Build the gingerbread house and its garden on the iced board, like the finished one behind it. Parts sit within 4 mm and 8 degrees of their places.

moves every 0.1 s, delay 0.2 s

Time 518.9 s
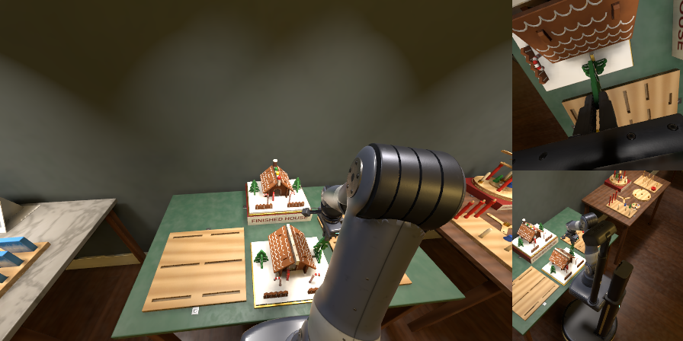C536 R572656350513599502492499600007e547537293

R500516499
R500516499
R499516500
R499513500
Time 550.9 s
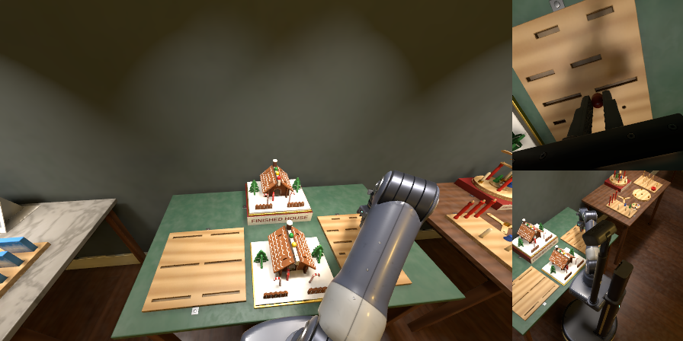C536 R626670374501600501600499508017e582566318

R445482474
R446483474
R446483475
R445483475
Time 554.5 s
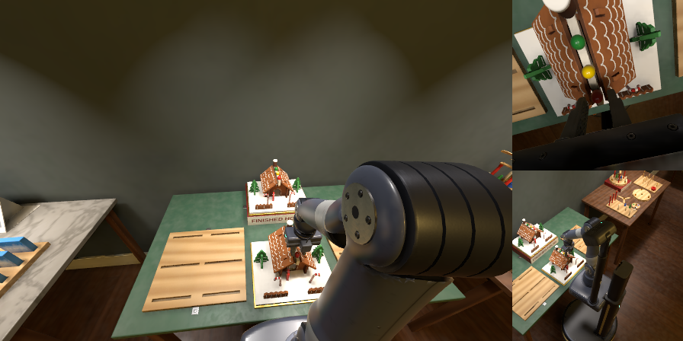C536 R541652333500600500600500508030e539533276

R554475502500500500510
R559481502
R561485503
R562489503
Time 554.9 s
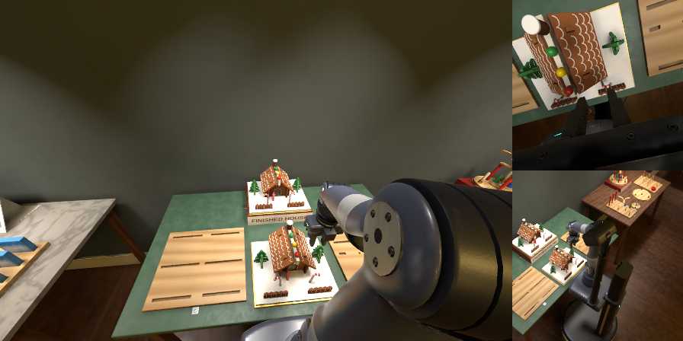C536 R558639334499600501600501508034e539532268

R561492503
R558499502
R550507502
R532514502
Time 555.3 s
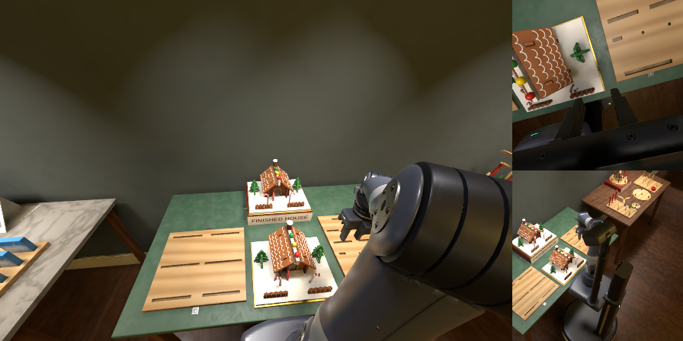C536 R585633335499600501600501508040e545533275

R516517501
R505512500
hold
hold
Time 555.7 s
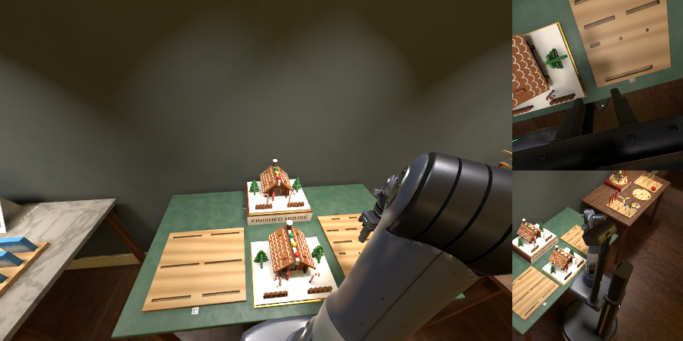C536 R599637336499600501600501508040e554535282

hold
hold
hold
hold
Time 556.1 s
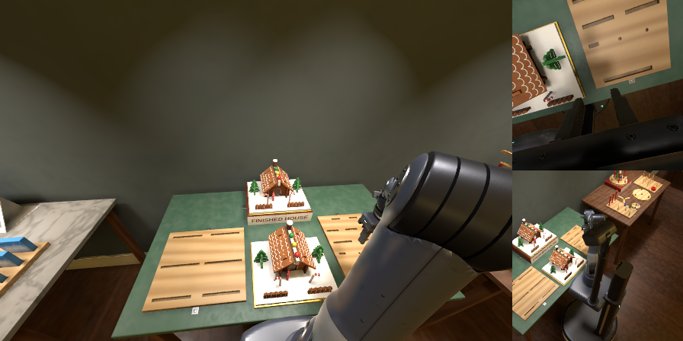C536 R600639336500600501600500508040e554535282

hold
hold
hold
hold
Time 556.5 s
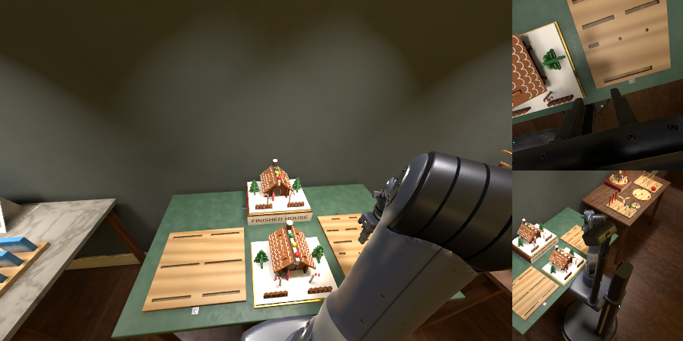C536 R600639336500600501600500508040e554535282

hold
hold
hold
hold
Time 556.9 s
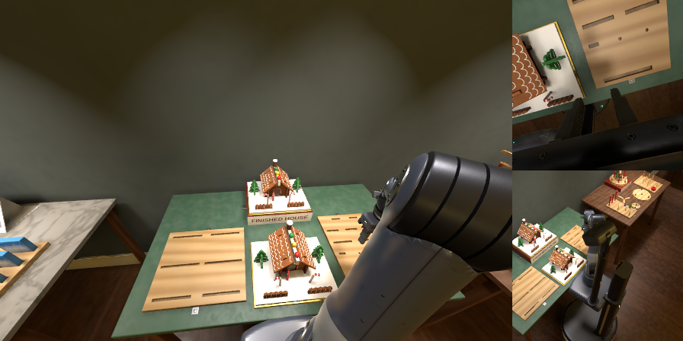C536 R600639336500600501600500508040e554535282

done
